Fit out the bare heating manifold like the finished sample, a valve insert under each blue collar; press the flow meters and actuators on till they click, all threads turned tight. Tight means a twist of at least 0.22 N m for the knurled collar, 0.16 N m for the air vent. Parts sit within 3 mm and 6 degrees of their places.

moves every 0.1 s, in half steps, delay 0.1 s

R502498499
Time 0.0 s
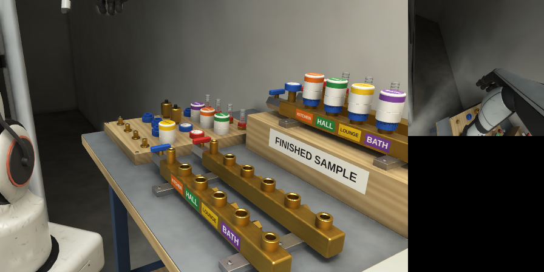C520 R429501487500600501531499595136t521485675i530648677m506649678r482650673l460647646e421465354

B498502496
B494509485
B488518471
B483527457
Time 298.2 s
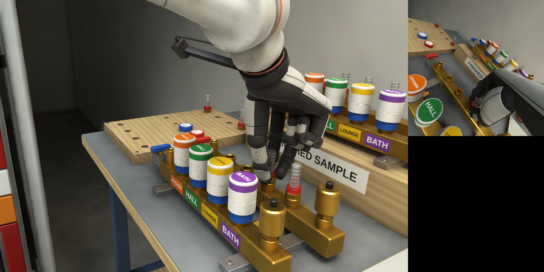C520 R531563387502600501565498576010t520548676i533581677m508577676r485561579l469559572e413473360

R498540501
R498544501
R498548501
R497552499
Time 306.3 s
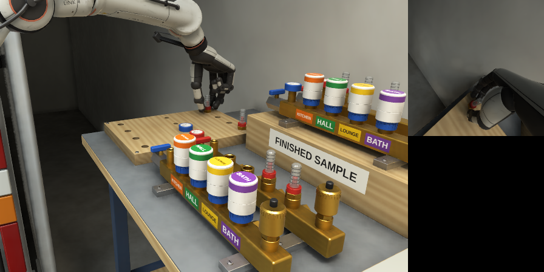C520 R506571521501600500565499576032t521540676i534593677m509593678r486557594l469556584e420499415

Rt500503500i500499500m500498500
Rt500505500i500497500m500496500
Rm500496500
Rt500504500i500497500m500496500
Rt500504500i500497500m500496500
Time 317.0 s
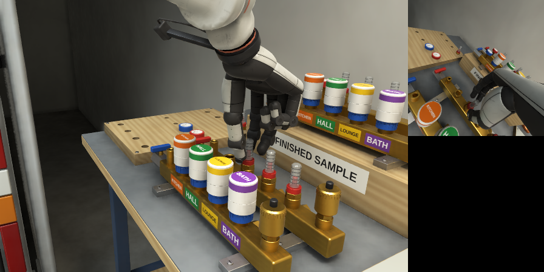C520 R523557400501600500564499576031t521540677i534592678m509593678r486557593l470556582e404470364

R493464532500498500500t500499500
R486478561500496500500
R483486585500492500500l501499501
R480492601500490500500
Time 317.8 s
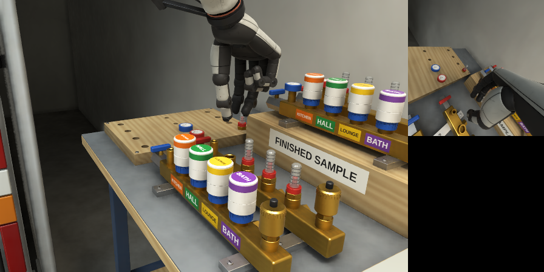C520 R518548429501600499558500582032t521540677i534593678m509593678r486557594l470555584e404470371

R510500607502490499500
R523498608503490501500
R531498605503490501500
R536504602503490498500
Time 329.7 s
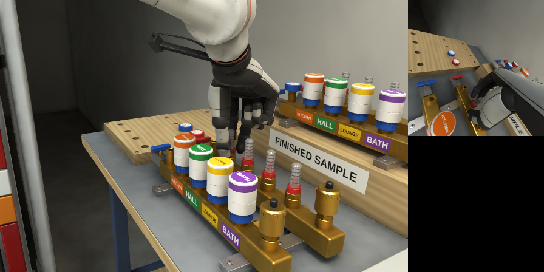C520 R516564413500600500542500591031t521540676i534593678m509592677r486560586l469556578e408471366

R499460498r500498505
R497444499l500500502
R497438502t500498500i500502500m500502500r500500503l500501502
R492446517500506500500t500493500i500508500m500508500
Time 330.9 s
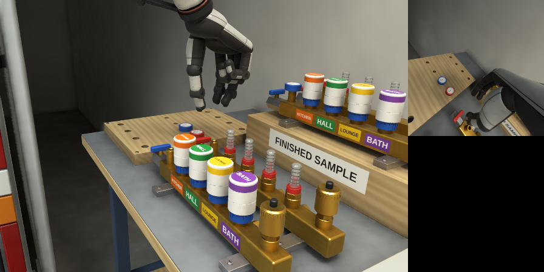C520 R505547443500600500568500573048t521532677i534601678m509601678r486557594l469555585e395467372

R471552585501530497500
R479568558502526499500
R486570536502522499500
R493560515502516499500
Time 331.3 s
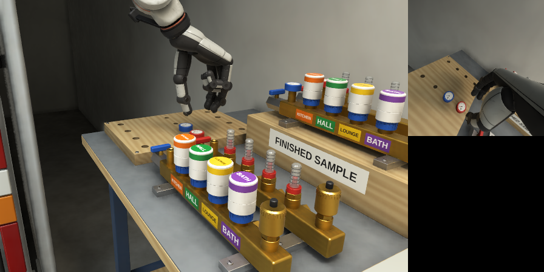C520 R499559462500600500583500555048t521532677i534601678m509601678r486557594l469555585e396469379

R496542505502510499500
R499522498
hold
hold
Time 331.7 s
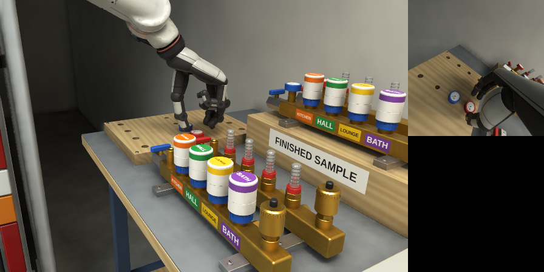C520 R499567464500600500587499550048t521532677i534601678m509601678r486557594l469555585e397469381

hold
hold
hold
R498500497
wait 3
R498508497
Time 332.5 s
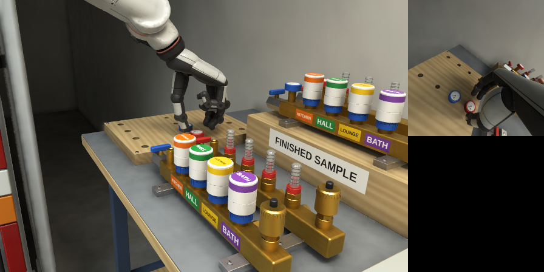C520 R499568463500600500587499550048t521532677i534601678m509601678r486557594l469555585e397469381

R497518495
R498520497
R499514498
hold
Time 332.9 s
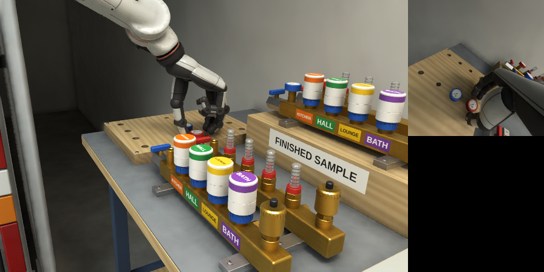C520 R499571463500600500587499550048t521532677i534601678m509601678r486557594l469555585e397470381

hold
hold
Rt500506500i500495500m500494500
hold
Rt500506500i500495500m500494500
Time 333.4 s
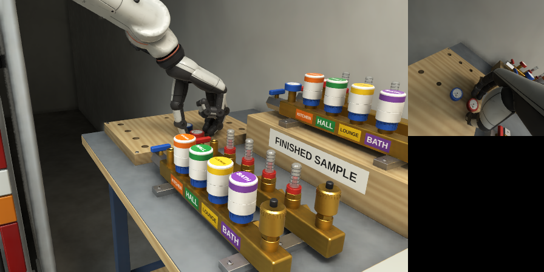C520 R499572463500600500587499550045t522533677i534600678m509600678r486557594l469555585e397470381

Rt500505500i500495500m500494500
Rt500505500i500495500m500494500
Rt499500500i500495500m500494500
Rt500503499i499499500m500498499
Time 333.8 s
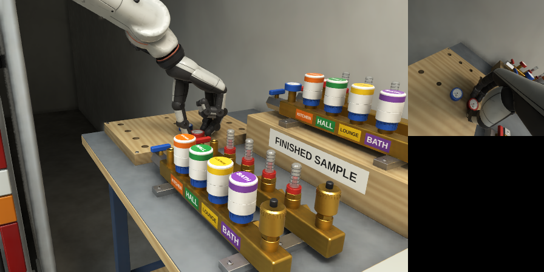C520 R498572463500600500587499550032t522539677i534593678m509592679r486557594l469555585e397470381

Rt500510498i499497499m500496498r500500497l501500497
Rt501517496i499495498m500495497r500500496l501501496
Rt501517496i499494498m500493497r500500496
Rt501517496i499492498m500492497r500500496l501501496
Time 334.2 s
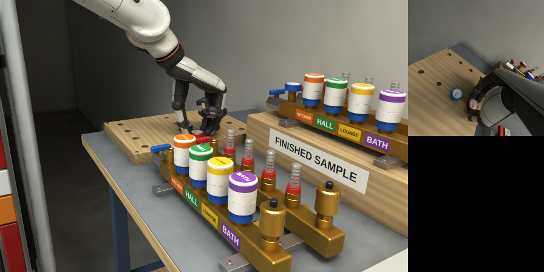C520 R498572463500600500587499550030t521540677i534592678m509591678r486557591l470556582e397470381

Rt501516496r500500496
Rr500501496l501501497
Rr500501496l500501497
hold
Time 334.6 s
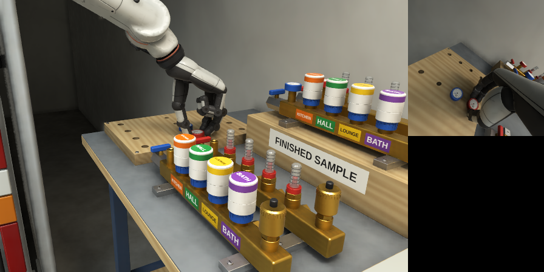C520 R498572463500600500587499550030t522541677i534592678m509591678r486558586l470557577e397470381

R499492498r499501496l500501497
R499480498
R499468498r499501497l500501497
R499464498
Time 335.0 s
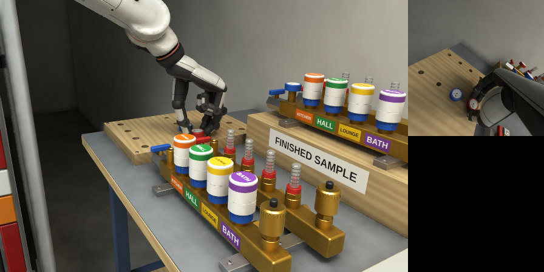C520 R498569463500600500587499550030t522541677i534592678m509591678r486558581l470559574e397469381

R501460497r500502498
R500450493
R504442481
R507436461
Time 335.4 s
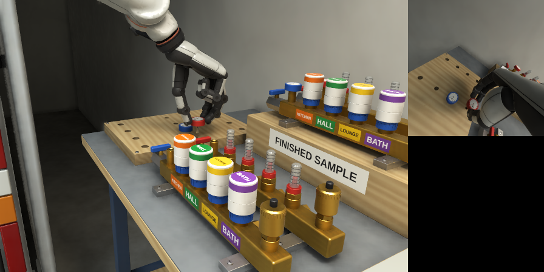C520 R499560462501600501587499550030t522541677i534592678m509591678r486560579l469559572e394468378

R515446437
R520460416
R524480404
R524494404
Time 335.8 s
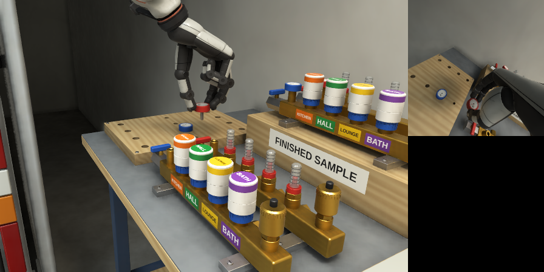C520 R502551450501600501587499550030t522541677i534592678m509591678r486560579l469559572e391466373

R523500409
R519504422
R514506442
R509512460
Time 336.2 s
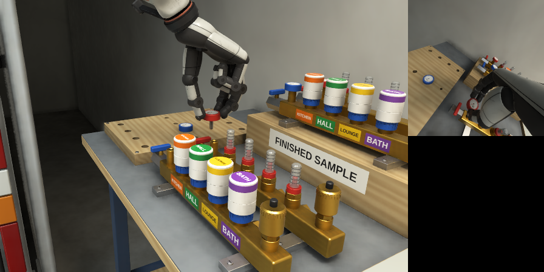C520 R507550430501600501587499550030t522541677i534592678m509591678r486560579l469559572e388465368

R505512475
hold
hold
hold
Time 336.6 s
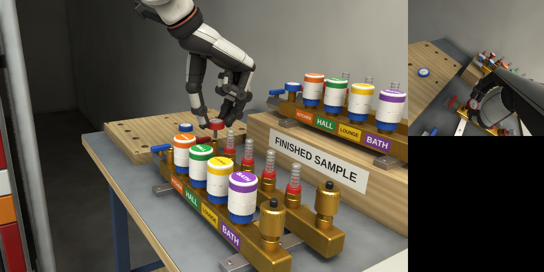C520 R508553425500600501587499550030t522541677i534592678m509591678r486560579l469559572e388465367

hold
hold
R498498501
hold
hold
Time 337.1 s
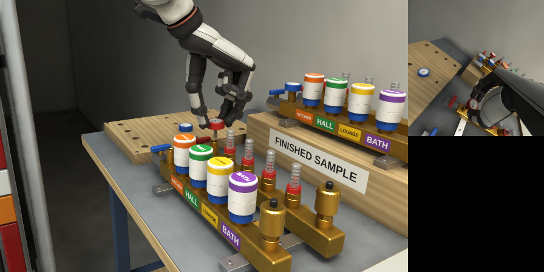C520 R508552426501600500587499550030t522541677i534592678m509591678r486560579l469559572e388465368

hold
R499502498
R499506498
R499510498
R499510498
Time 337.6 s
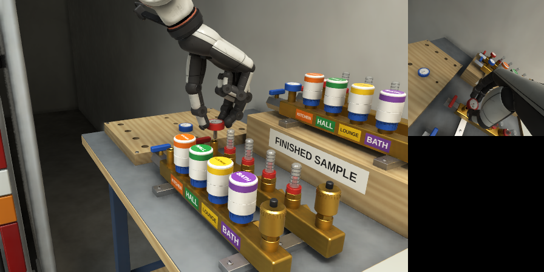C520 R508554426501600500587499550030t522541677i534592678m509591678r486560579l469559572e389466368

R499510498
R497510499
R497510499
R499514498
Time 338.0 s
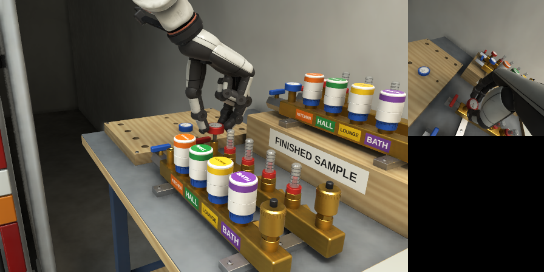C520 R508556426500600500587499550030t522541677i534592678m509591678r486560579l469559572e389466368

R502510499
R500508500
R499510498
R499510498
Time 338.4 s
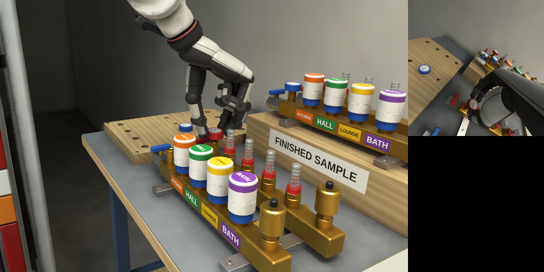C520 R508558426500600500587500550030t522540677i534592678m509591678r486560579l469559572e390466368

R500510500
R500510500
R499508498
hold
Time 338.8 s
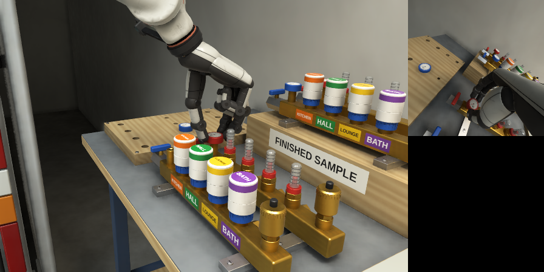C520 R508561426501600500587499550030t522540677i534591678m509591678r486560579l469559572e390466368

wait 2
R501502497t501513497i499495499m499495498r500501500
Rt500504499i500498499m500498499
Rt500499500i500501500m500501500r500499500
R500502500t500499500i500501500r500499500
Rt500499500i500502500m500502500
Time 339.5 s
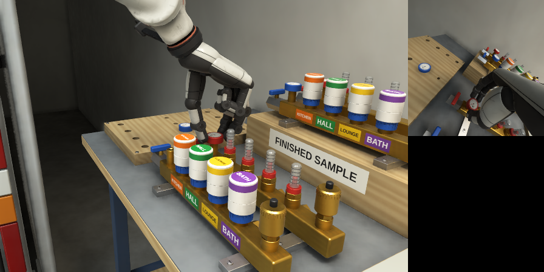C520 R508561426501600500587499550032t522538677i534593678m509591678r486560580l469559572e390466368

Rt500498500i500502500m500503500
R499498498t500495500i500505500m500507500r500500502l500499502
Rt500494499i500506500m500507500r500497504
Rt500496500r500498508l501498507
